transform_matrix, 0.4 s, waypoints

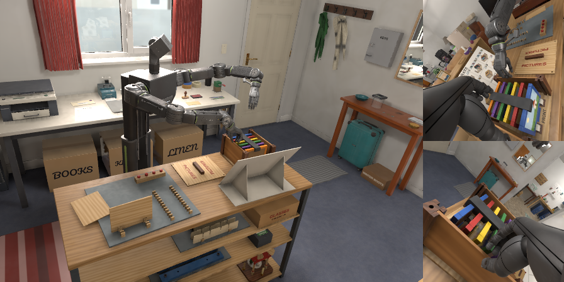R 612 99 177, 5 2 -100, 47 88 5, 14, tips 13 25 105, 18 51 106, 3 50 105, -11 51 103, -23 48 92. L 591 321 340, 0 0 -100, -37 93 0, 81, tips 13 10 103, 18 -89 104, 3 -90 105, -11 -90 102, -24 -88 86. Base. Camera 1264 -1444 1079, -41 77 -48, 86 51 9
right matrix: -0.879 0.474 0.055 0.612 0.476 0.879 0.024 0.099 -0.037 0.047 -0.998 0.177; gripper: 0.014; thumb: 0.013 0.025 0.105; index: 0.018 0.051 0.106; middle: 0.003 0.050 0.105; ring: -0.011 0.051 0.103; little: -0.023 0.048 0.092
left matrix: -0.928 -0.372 -0.001 0.591 -0.372 0.928 -0.001 0.321 0.002 -0.001 -1.000 0.340; gripper: 0.081; thumb: 0.013 0.010 0.103; index: 0.018 -0.089 0.104; middle: 0.003 -0.090 0.105; ring: -0.011 -0.090 0.102; little: -0.024 -0.088 0.086
base: 0.000 0.000 0.000

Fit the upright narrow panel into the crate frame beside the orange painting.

right matrix: -0.767 0.639 0.052 0.596 0.641 0.768 0.012 -0.001 -0.033 0.042 -0.999 0.193; gripper: 0.016; thumb: 0.013 0.024 0.105; index: 0.018 0.054 0.105; middle: 0.003 0.055 0.106; ring: -0.011 0.056 0.102; little: -0.023 0.057 0.092
left matrix: -0.928 -0.372 -0.001 0.591 -0.372 0.928 0.000 0.321 0.001 0.000 -1.000 0.340
